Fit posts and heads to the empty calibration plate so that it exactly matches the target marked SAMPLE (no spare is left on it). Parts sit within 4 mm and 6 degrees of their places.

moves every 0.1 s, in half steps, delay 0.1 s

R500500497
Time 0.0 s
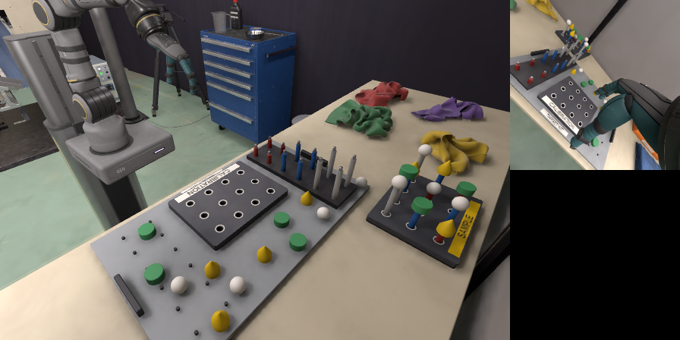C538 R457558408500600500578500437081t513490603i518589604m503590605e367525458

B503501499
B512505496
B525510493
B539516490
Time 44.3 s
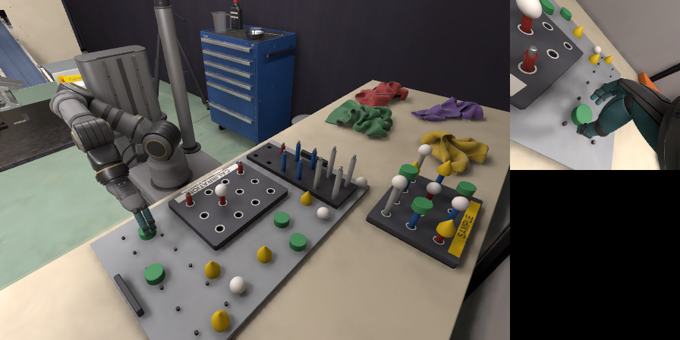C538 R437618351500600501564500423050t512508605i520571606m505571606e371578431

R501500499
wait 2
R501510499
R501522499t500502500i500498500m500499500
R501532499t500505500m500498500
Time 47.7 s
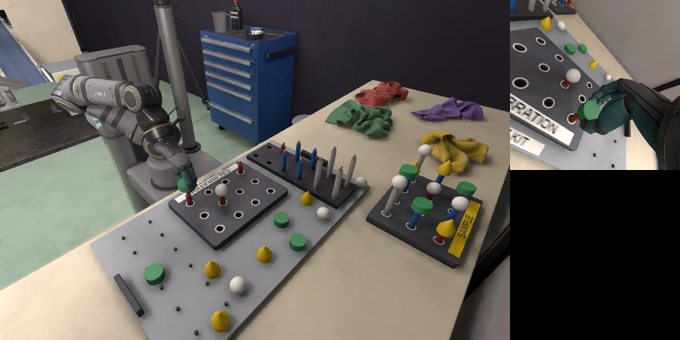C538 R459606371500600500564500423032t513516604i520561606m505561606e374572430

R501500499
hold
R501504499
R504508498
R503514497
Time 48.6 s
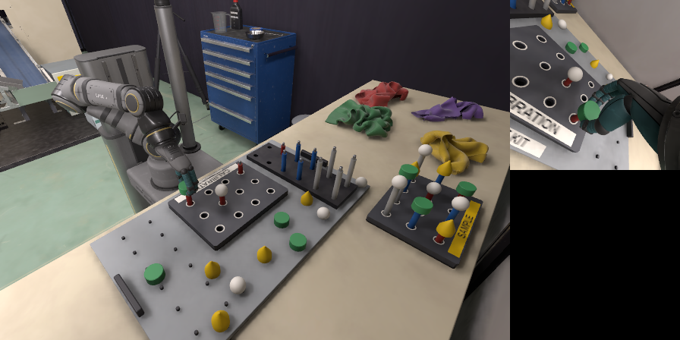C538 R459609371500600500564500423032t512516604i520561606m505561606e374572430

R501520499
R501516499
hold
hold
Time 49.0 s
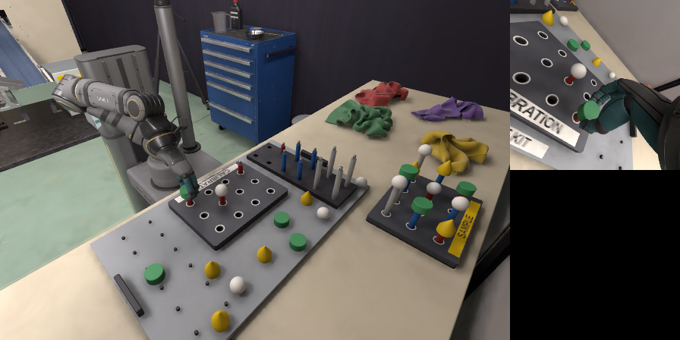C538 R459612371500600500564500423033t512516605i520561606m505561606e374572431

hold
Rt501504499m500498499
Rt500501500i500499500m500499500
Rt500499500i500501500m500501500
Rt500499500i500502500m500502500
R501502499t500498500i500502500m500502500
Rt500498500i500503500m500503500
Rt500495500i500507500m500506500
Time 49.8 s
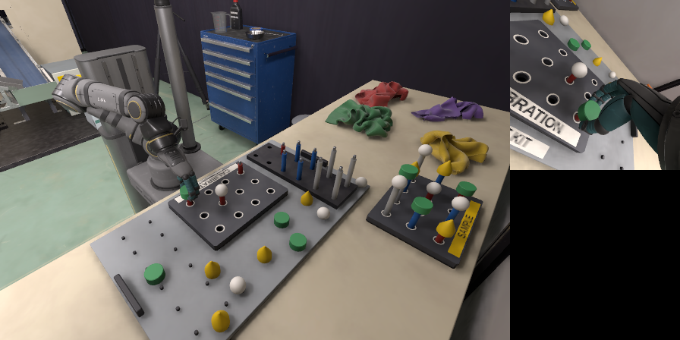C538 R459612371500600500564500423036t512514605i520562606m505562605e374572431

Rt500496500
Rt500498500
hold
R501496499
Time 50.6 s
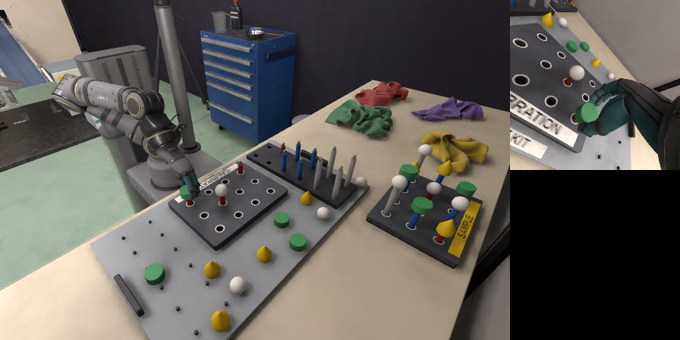C538 R460609371500600500564500423046t513510605i520569606m505568605e374572430

R588454507500506500500
R618476510500508500500
R635500512500508500500
R644516511500510500500
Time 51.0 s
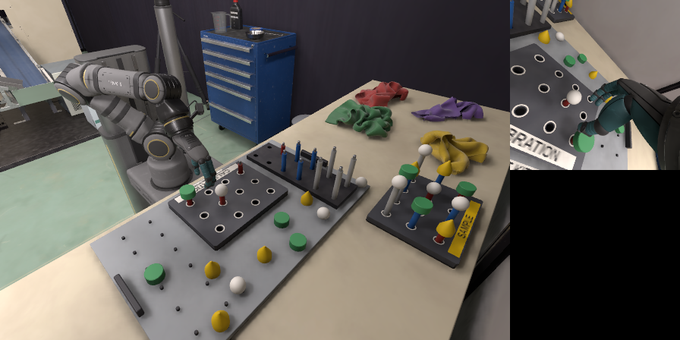C538 R473602372499600500561501421045t513511605i520568606m505568605e383564426

R645524513500510500500
R646526511500510497500e646442500
R645528513500510497500
R645528513500508497500
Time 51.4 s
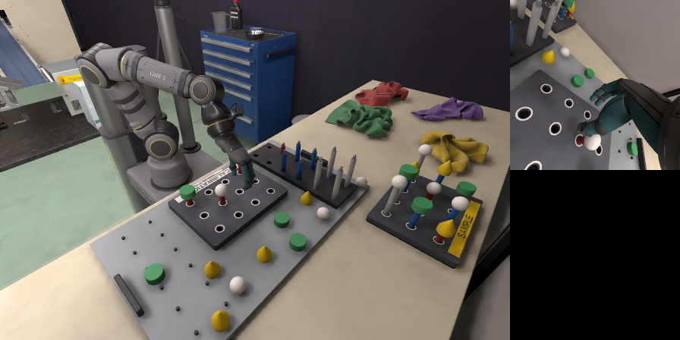C538 R495605373499600501557501418045t513511605i520568606m505568605e404552424

R644528511499508499500
R644528511499508499500
R641528509499510499500
R631528508
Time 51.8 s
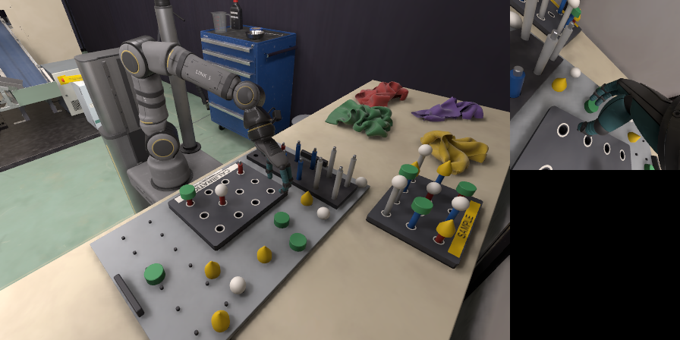C538 R518609375499600501553501415045t513511605i520568606m505568605e430547429

R608530506500508497500
R580528505
R545520501
hold
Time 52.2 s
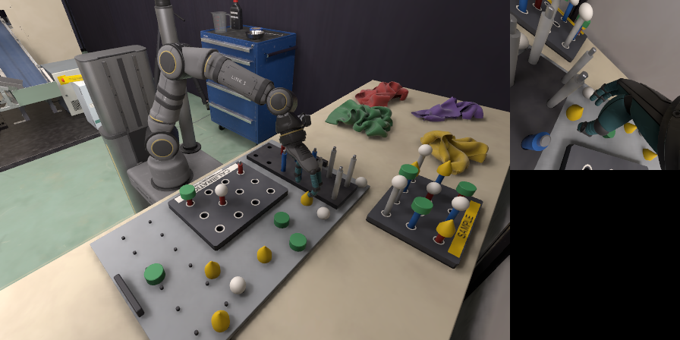C538 R535614376499600500549501413045t513511605i520568606m505568605e451552434

hold
R501500499
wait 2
R498518496
R496534496t500502500i500498500m500498500
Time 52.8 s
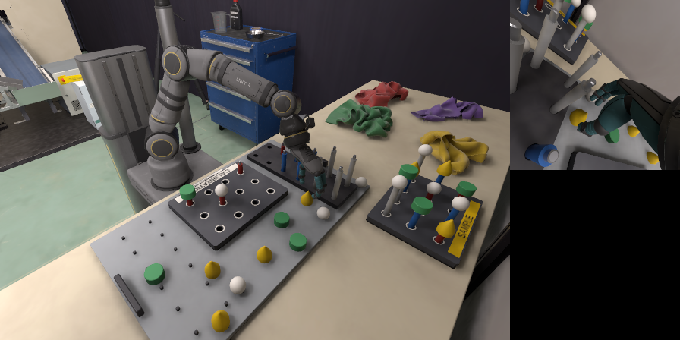C538 R536615376500600500549500413045t513511605i520568606m505568605e453553435

R496550496t500504499i499498499
R497552497t500502500m500498500
R499542499t500505500i500495500m500495500
R499530499m500495500
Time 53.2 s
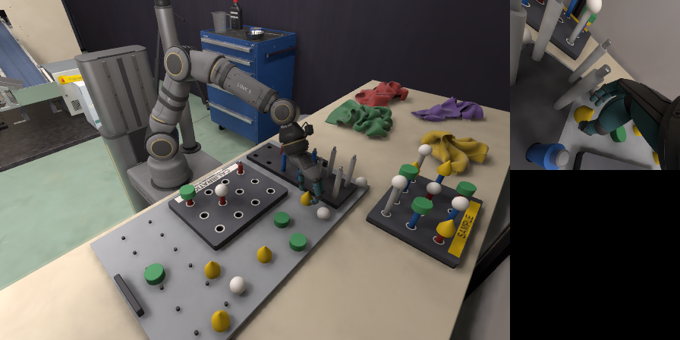C538 R536621376500600500549500413040t513513604i520566605m505567605e455554435

Rt500504500i500495500m500495500
R499508499t500504500i500495500m500495500
Rt499504500i500495500m500495500
Rt499504500i500495500m500495500
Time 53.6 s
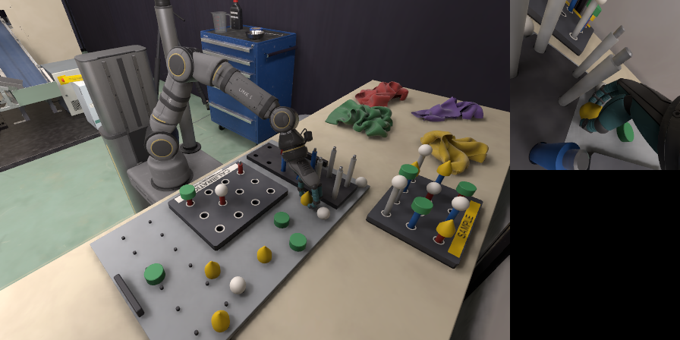C538 R536625376500600500549500413030t513518605i520560605m505560605e456554435

Rt500501500i500499500m500499500
Rt501505499i500498499m500498499
Rt501506498
Rt501507499i499496500m500496499
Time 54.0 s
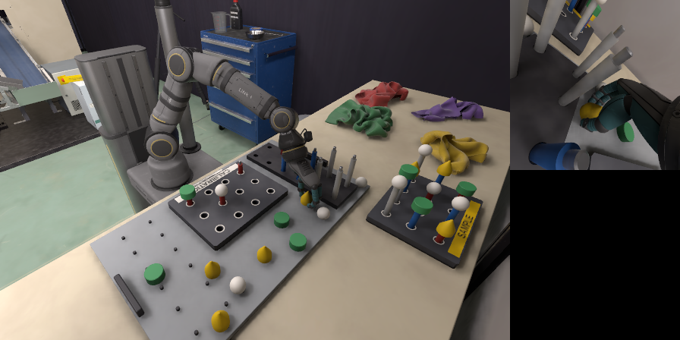C538 R536625376500600500549500413027t513518605i520558606m505559606e456555435

Ri499496500
Ri499496499
hold
hold
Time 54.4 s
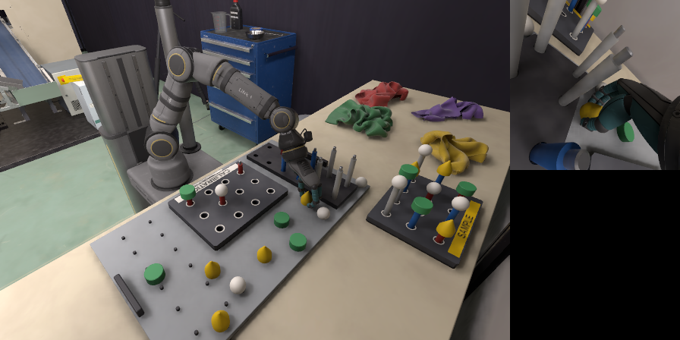C538 R536625376500600500549500413026t513519605i520558605m505558605e456554435

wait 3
R498500496
hold
hold
R499500499
hold
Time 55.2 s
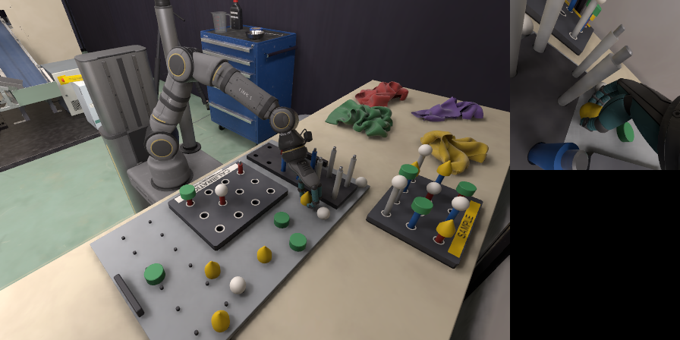C538 R536625376500600500549500413026t513519605i520558605m505558605e456555435

hold
R499484499
R496464502
R479440511500496500500
R454426523500490500500
R424430539500484500500
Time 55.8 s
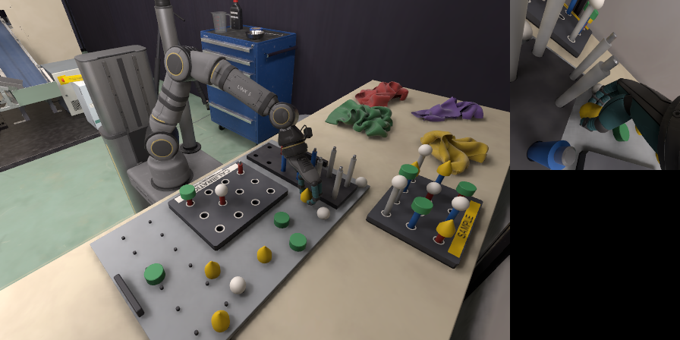C538 R535621376500600500549500413026t513519605i520558605m505558605e454553435

R401442553500478500500
R387460562500476500500
R380470567501474501500
R379476568500474503500
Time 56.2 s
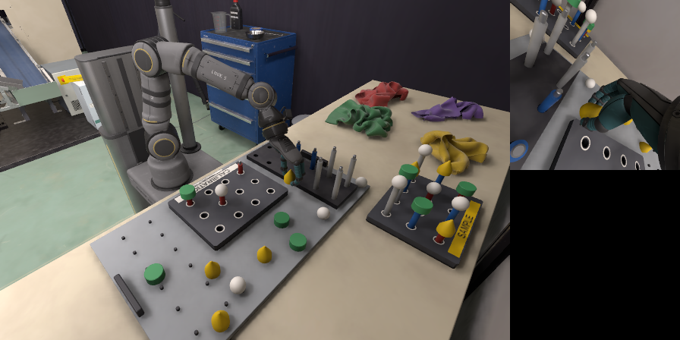C538 R522611384501600500558500418026t513519605i520558605m505558605e433548430

R377478567500474503500e335538434
R380482567499474501500e346552444
R387484562500476500500e362562453
R408492551501480501500e392558467
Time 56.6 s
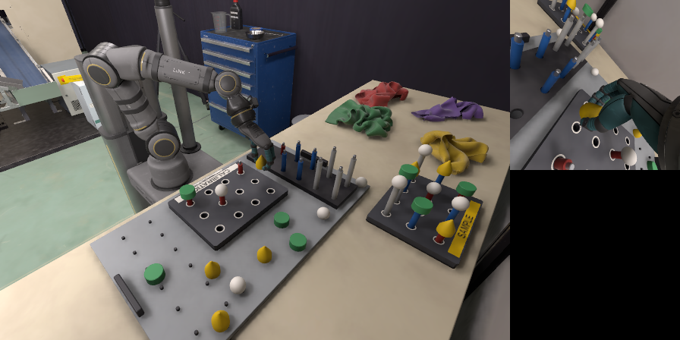C538 R504607395501600500569500427026t513519605i520558605m505558605e406552421

R431500537501484501500
R459504522
hold
hold
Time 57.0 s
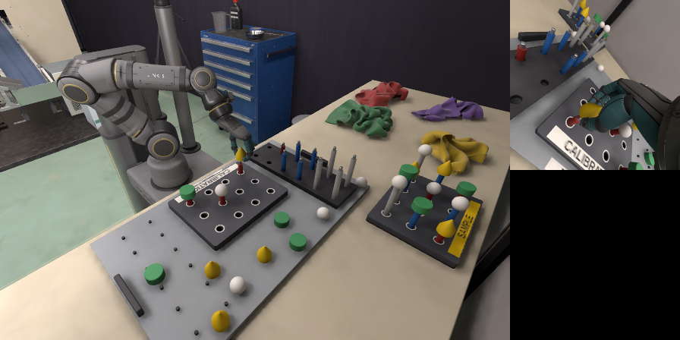C538 R491607403501600500575499434026t513519605i520558605m505558605e391560417

R499500499500500503500
Rt499507499i500497500
hold
hold
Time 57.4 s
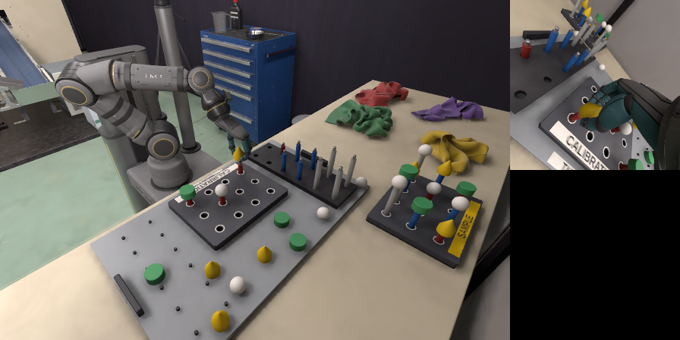C538 R490607403500600500576500435026t513519605i520558605m505558605e390560417

hold
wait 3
R503500500
hold
hold
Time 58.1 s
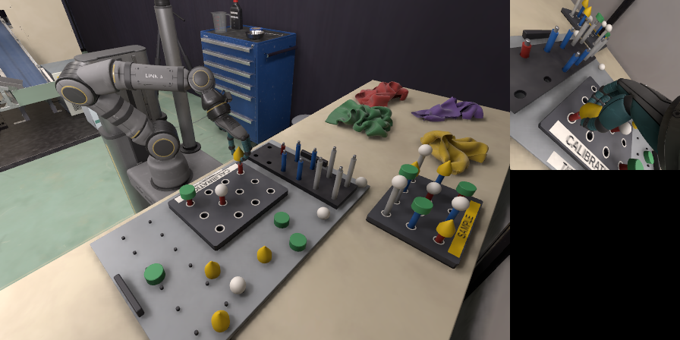C538 R490607403500600500576500435026t512519605i520558606m505558606e390560417

Rt501507498
hold
hold
hold
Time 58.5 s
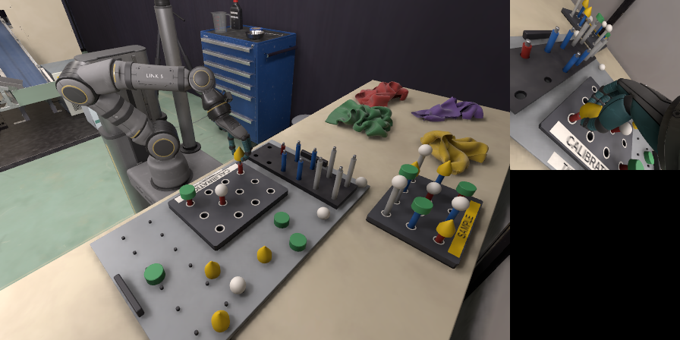C538 R491607403500600500576500435026t513519604i520558606m505558606e391560417

R501502499
R501508499
R501514499
R501518499
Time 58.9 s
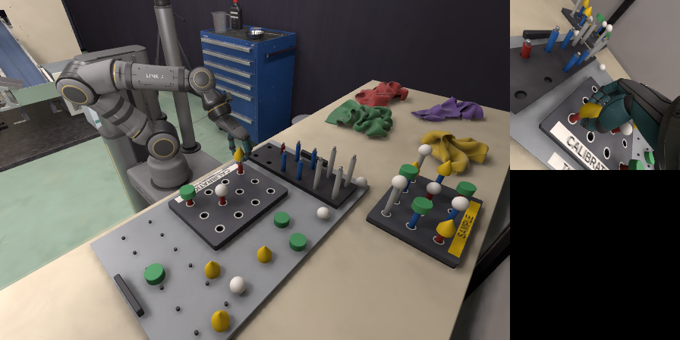C538 R491608403500600500576500435026t513519604i520558606m505558606e391560417

R501520499
R501520499
R501518499
R501518499
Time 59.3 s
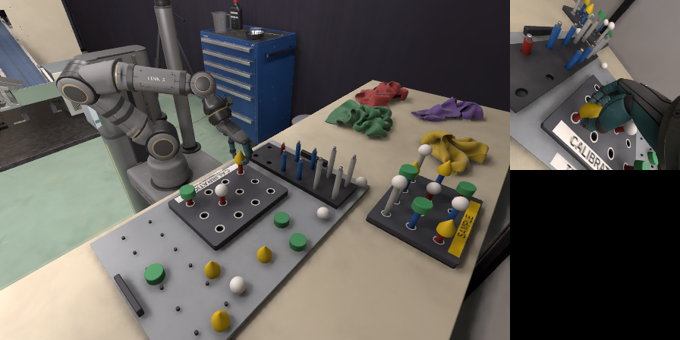C538 R491611403500600500576500435026t513519604i520558606m505558606e391560417

hold
R500508497t502506499
hold
hold
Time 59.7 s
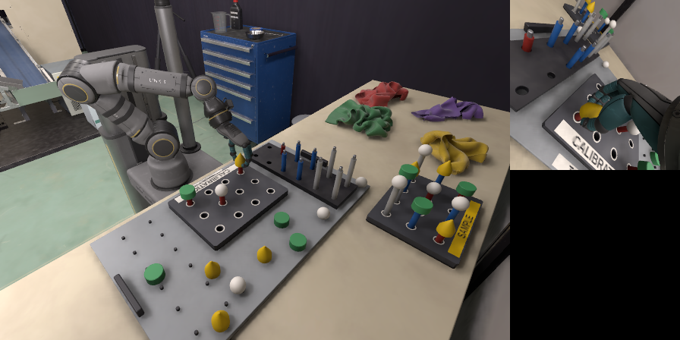C538 R491613403500600500576500435026t513519604i520558606m505558606e391559418

hold
Rt500505499m500498499
Rt500502500i500499500m500499500
Rt500499500i500501500m500501500
Rt500499500i500502500m500502500
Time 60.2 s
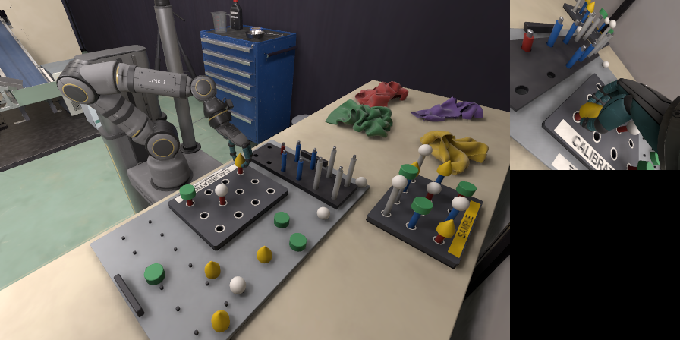C538 R491613403500600500576500435027t514519604i520558606m505558605e391560418

Rt500498500i500502500m500502500
Rt500498500i500503500m500503500
Rt500495500i500507500m500506500
Rt500496500
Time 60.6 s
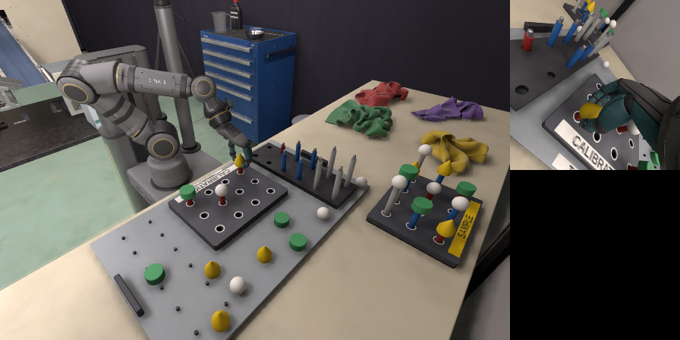C538 R491613403500600500576500435031t514517604i520561606m505560606e391560418

Rt499498500i500503500
hold
R500496500
R500482500
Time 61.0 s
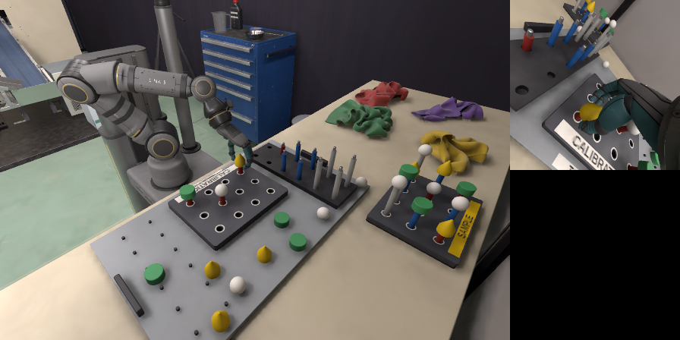C538 R491613403500600500576500435040t513513604i520566606m505565606e391560418

R501462499t500504500i500496500m500497500e498504490
R507436498t500506500i500494500m500494500e505502488
R517420496e517492491
R548422492i499497499m500498499e545474501
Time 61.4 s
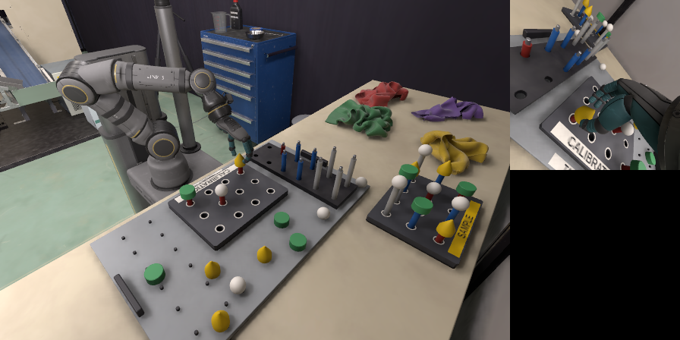C538 R491607403500600500576500435032t513517605i520561606m505561606e391560417

R579436488t500506499i499496499m500498499e577456510
R607460483t500501500i500499500m500499500e603446520
R624478480e620448531
R631494481
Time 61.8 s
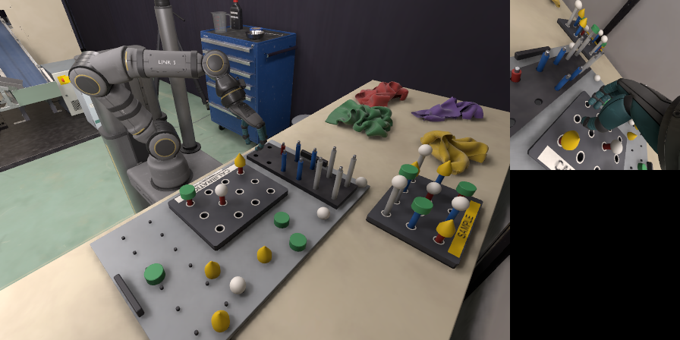C538 R503597401499600500576501435025t513521604i520558605m505559605e401555417

R634504481500500497500
R628514481
R618522480
R591530483
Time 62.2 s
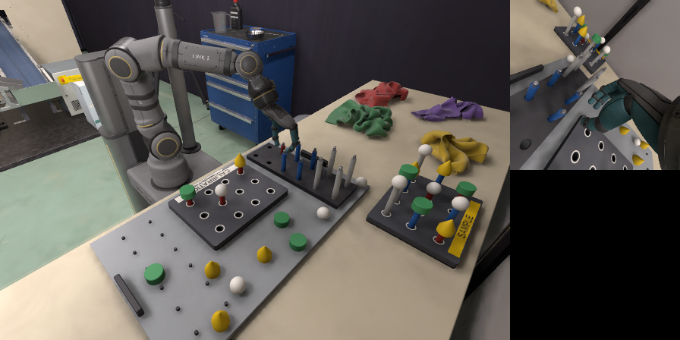C538 R523597398499600501576501435026t513520604i520559606m505559605e422548425

R562532488
R532524491
R514514494
R504506496
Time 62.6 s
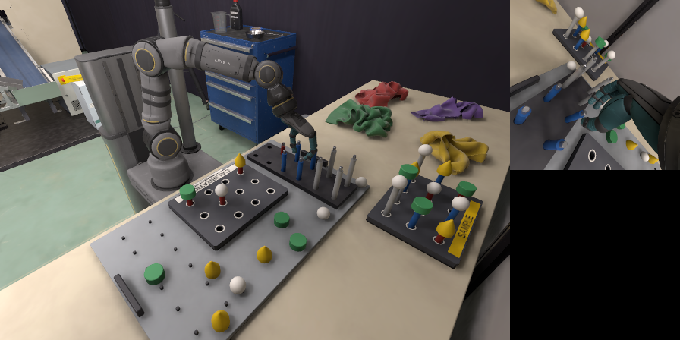C538 R533602397500600500576500435026t513520604i520559606m505559605e436548433

hold
hold
hold
R499516499
R499534499t500502500i500498500m500498500
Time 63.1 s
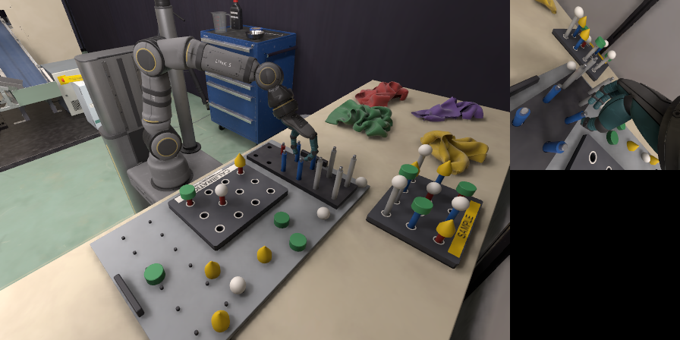C538 R533602396500600500576500435026t513520604i520559606m505559605e437548433

R499548499t500504499i500497499
R499552499t500502500i500497500m500498500
R499540499t500504500i500495500m500495500
R500528497m500495500
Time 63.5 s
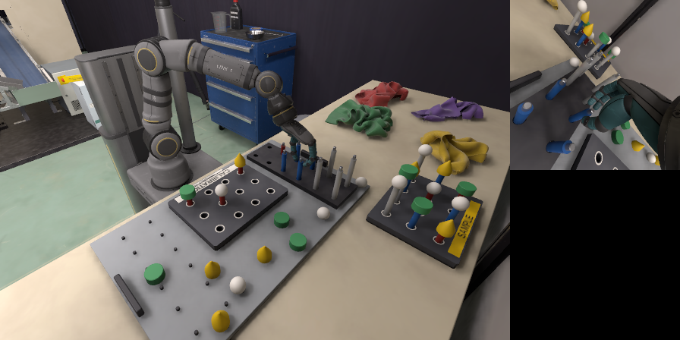C538 R533608396500600500576500435022t513522604i520556605m505557605e437548433

Rt500504500i500495500m500495500
Rt500504500i500495500m500495500
R500502500t500504500i500495500m500495500
Rt500504500i500494500m500495500
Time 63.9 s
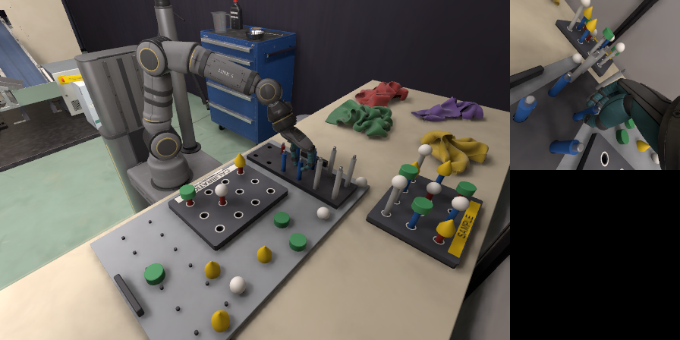C538 R533612396500600500576500435012t513526604i520551606m505551605e438548434

Rt500499500i500499500m500495500
Rt500503499i499498499m500499499
Rt500507498i499497498m500499498
R500500497t500507498i499498499m500500499
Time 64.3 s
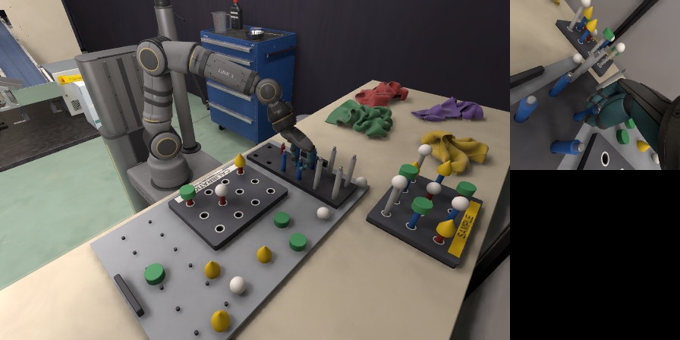C538 R533612397500600500576500435009t513526605i520548606m505547606e438548434

Rt501505499
Rt501504499m500498499
hold
hold
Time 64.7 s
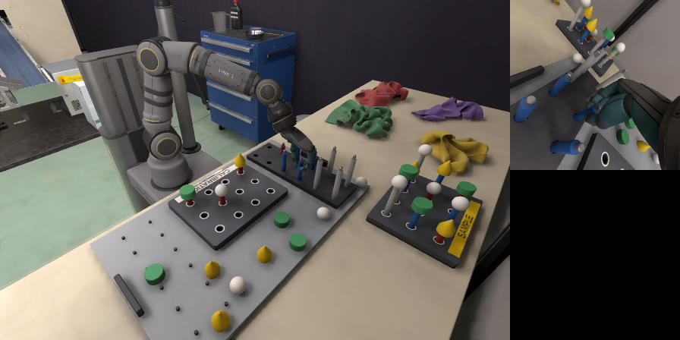C538 R533612396500600500576500435008t513528604i520548605m505549605e438548434

R499484499
R497466497
R485444487i500497499
R469434472500502500500
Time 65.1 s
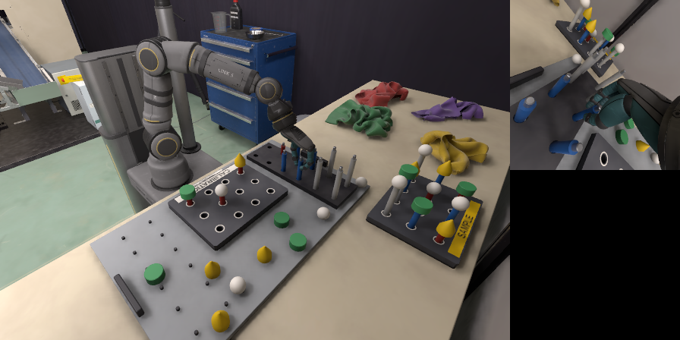C538 R533610396500600500576500435008t513528604i520548605m505548605e438548434

R439440445500504500500
R416456423500506500500t500505499
R396478406500506500500e408504441
R389494402500506500500e405510444
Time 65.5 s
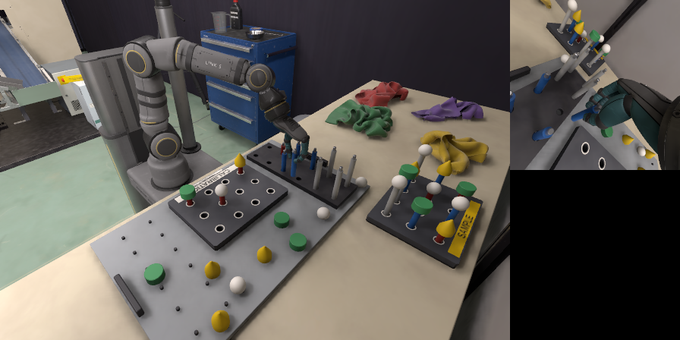C538 R526601390500600500575500434008t513528604i521548605m505548605e430548429

R386504399501506501500i499497499e407516451
R386510399500508503500e413520462
R389512402
R396514409499506501500
